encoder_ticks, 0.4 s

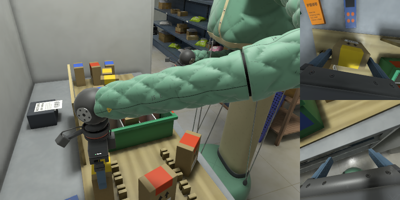R joints -31 11 -27 135 -21 -71 28, 382 -97 38, 57 0 -82, 0 -100 0, 110. L joints 68 67 -91 91 80 -69 29, 734 561 120, 0 0 -100, 6 -100 0, 109. Torso joints 864. Base. Camera 681 1011 597, -16 -85 -50, -98 17 2
1690,2176,1744,3584,1806,1243,2372,110,2820,2811,1011,3085,2959,1265,2382,109,864,0,0,2048

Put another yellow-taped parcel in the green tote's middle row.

1690,2176,1744,3584,1806,1244,2372,110,2819,2810,1013,3083,2960,1264,2381,87,864,0,0,2048
